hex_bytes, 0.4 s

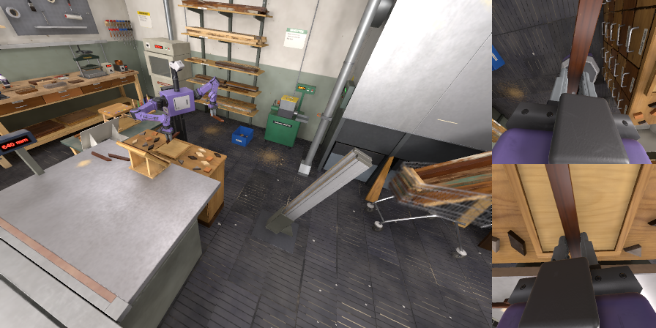R -662 985 1487, 0 100 0, 97 0 -24, 24. L -284 864 1864, 0 100 0, -70 0 -72, 24. Base. Camera 1115, 6 64 77, 100 -10 0

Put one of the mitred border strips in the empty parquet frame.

6AD75D8CB80D7FCE73D75800800800800800800D99800800800
